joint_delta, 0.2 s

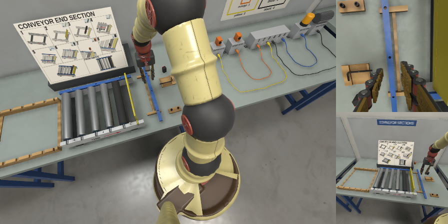R joints 14 13 27 98 0 41 9, 554 -127 161, 0 0 -100, 40 92 0, 36. Torso joints 281. Base. Camera 24 151 901, 34 -28 -90, -62 -78 0

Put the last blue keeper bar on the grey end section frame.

R506528524498501450474500 B500500500
